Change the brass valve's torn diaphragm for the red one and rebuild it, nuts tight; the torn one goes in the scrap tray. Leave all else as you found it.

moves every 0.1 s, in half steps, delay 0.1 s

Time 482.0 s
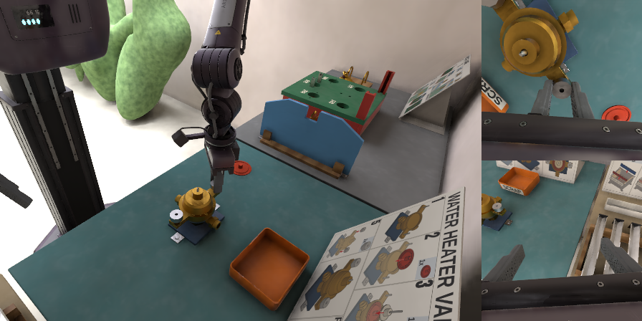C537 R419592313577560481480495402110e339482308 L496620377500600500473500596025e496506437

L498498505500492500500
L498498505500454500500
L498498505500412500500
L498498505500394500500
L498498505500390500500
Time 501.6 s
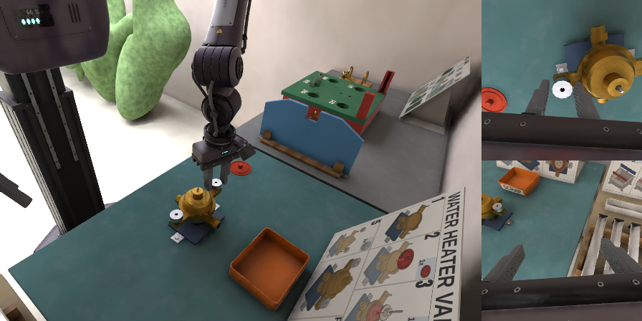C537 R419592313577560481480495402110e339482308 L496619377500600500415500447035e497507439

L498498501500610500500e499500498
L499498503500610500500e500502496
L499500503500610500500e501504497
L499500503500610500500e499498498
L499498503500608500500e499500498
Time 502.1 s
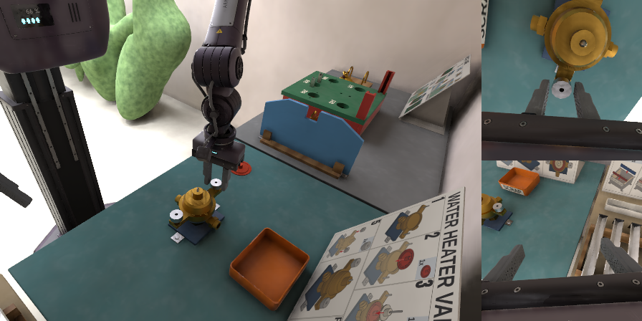C537 R419592313577560481480495402110e338482308 L496620377500600500412500547035e497507438

L499498503500608500500
L499500503500602500500
L499498503500564500500
hold
hold
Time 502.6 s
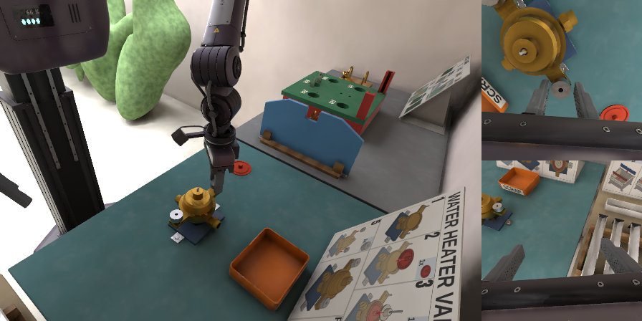C537 R419592313577560481480495402110e339482308 L496619377500600500473500596035e496504437

L499498503498500501465
hold
L498498501500500500500
hold
L499500503
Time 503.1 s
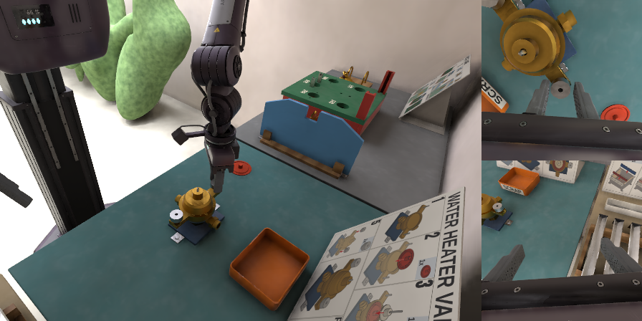C537 R419592313577560481480495402110e339482308 L496619377500600500473500596027e496504437

hold
L500500504500494500500
L500500504500458500500
L500500504500420500500
L500500504500404500500
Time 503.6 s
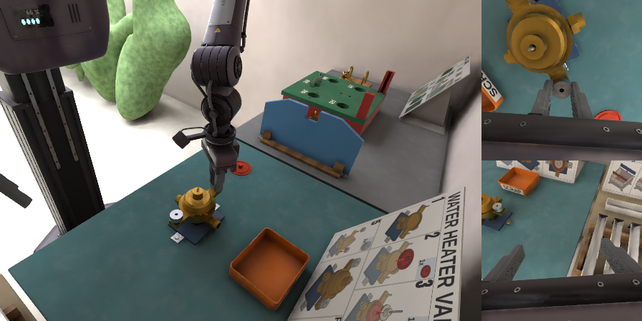C537 R419592313577560481480495402110e339482308 L496619377500600500452500588025e496505437

L500498504500402500500
L500498504500402500500
L500498504500402500500
L500498504500402500500
L500498504500400500500
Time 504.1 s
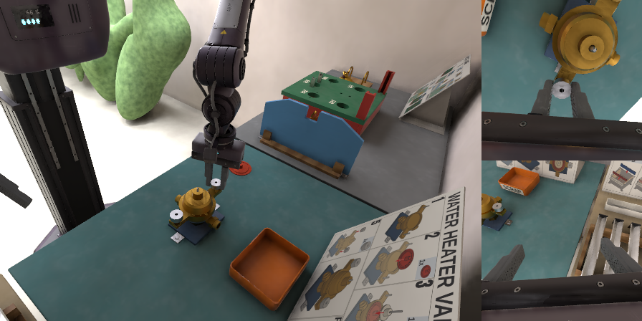C537 R419592313577560481480495402110e339482308 L496619377500600500401500514025e499513441

L500498504500400500500
L500496504500402500500
L500496504500402500500e502516504
L500496504500400500500
L500496504500402500500
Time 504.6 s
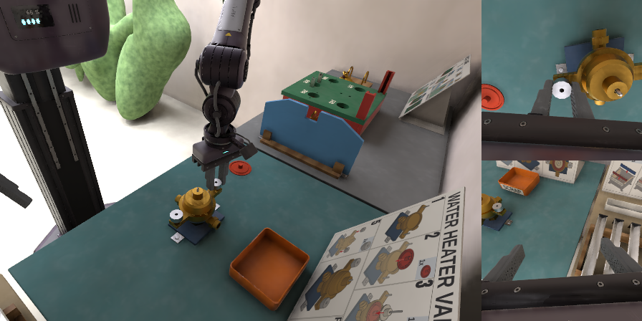C537 R419592313577560481480495402110e339482308 L496619377500600500431500428025e500519444

L500496504500402500500
L500496504500402500500
L500496504500402500500e500504496
L500494504500402500500e499494498
L500494504500400500500e499500498
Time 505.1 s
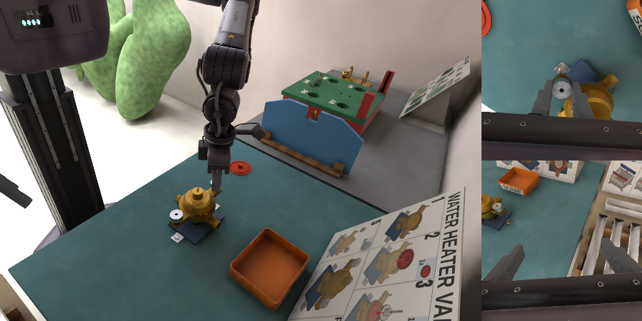C537 R419592313577560481480495402110e339482308 L496619377500600500518500402025e500524446

L500494504500400500500e500496496
L500494504500408500500
L500494504500444500500
hold
hold
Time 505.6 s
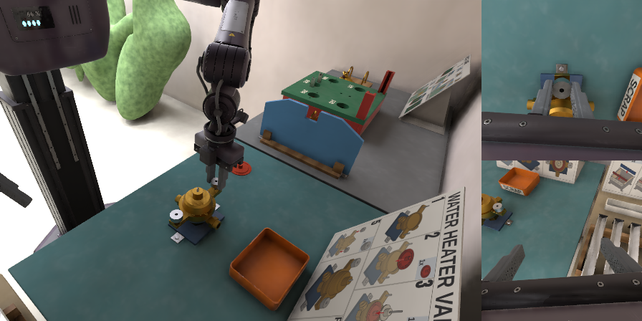C537 R419592313577560481480495402110e339481309 L496618377500600500579500438025e500525446

hold
L500482504500508500500e501476493
L500466509500518500500e501452497
L503464519502528499500e501444502
Re499504498 L505474527500536500500e499454512
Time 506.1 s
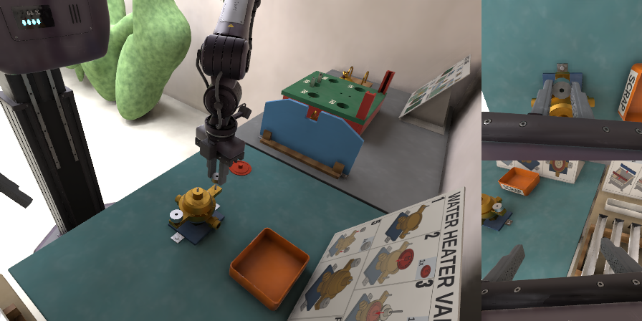C537 R419592313577560481480495402110e339482308 L496614378500600500573500432025e500519447

L507488532500540500500
L508500538500540500500
L509510536500538500500
L508518534500538500500
L506524530500538500500
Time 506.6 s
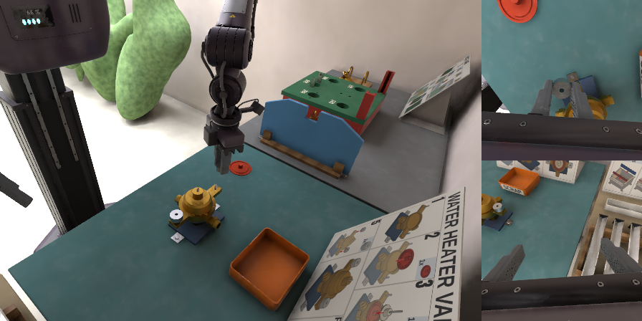C537 R419592314577560481480495402110e339482308 L498614387500600501544500410025e501513453

L504528525498538501500
L504532521500538500500
L505532518500538500500
L503534514500538500500
L501536511499540498500
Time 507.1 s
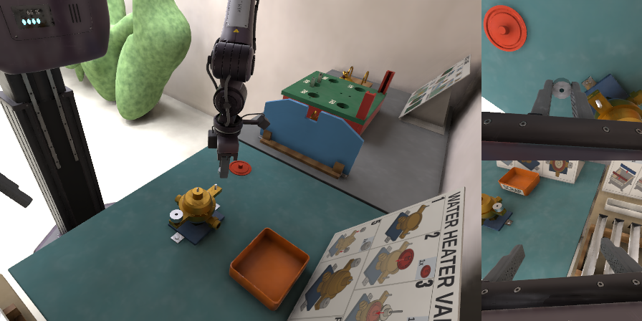C537 R419592313577560481480495402110e339482308 L500622392500600501508501400025e501515456

L499536507497540499500
L499536507498538501500
L500536504500536500500
L500536504500532500500e498524487
L499530503500520500500e499528494
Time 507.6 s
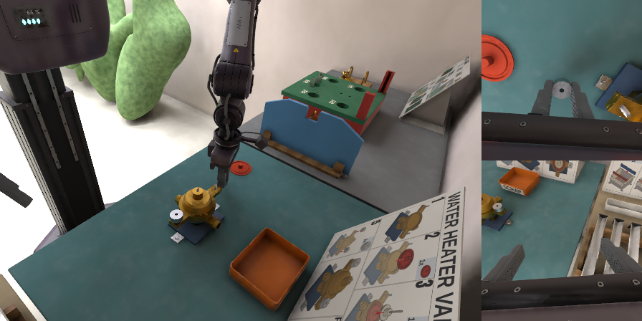C537 R419592313577560481480495402110e339482308 L500633394500600500472500404025e501518454

L501522502499506498513e499526498
L498512501
hold
hold
hold
